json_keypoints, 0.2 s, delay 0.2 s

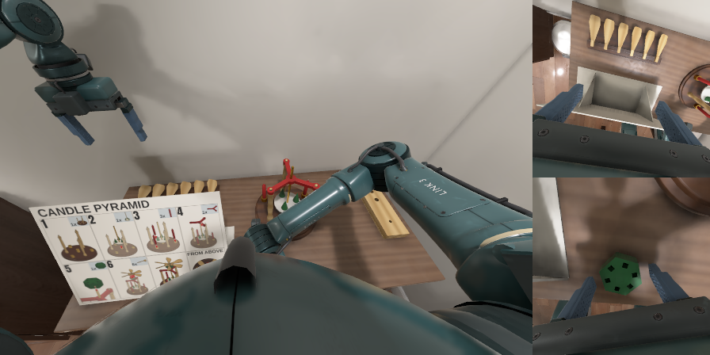R 253 -16 34, 0 0 -100, 30 -95 0, 80. L 498 301 359, -1 0 -100, 0 -100 0, 110. Base. Head -7 48. Camera 108 -10 605, 66 -8 -74, -12 -99 0
{"right": {"points": [253.1, -16.3, 153.8, 238.3, 32.2, 34.0, 268.2, -63.6, 33.6]}, "left": {"points": [498.6, 301.0, 479.1, 497.7, 235.8, 359.2, 497.6, 365.8, 358.9]}, "base": [0.0, 0.0, 0.000], "head": [-0.122, 0.837]}

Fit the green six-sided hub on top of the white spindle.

{"right": {"points": [252.2, -16.8, 139.2, 237.4, 31.8, 19.4, 267.4, -64.0, 19.0]}, "left": {"points": [498.6, 301.1, 478.7, 497.8, 235.9, 358.9, 497.7, 365.9, 358.6]}}
